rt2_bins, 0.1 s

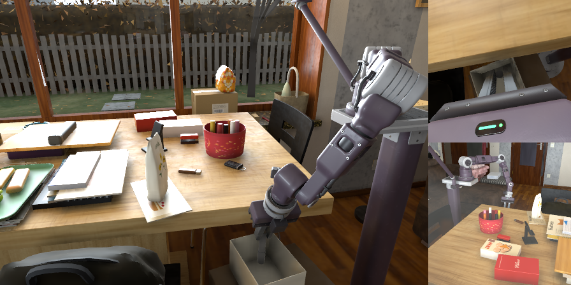R 435 72 690, 0 -45 -89, -100 0 0, 19. Camera 696 666 1211, -19 -91 -37, -98 21 -1

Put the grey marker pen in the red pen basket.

0 128 129 146 128 128 128 255
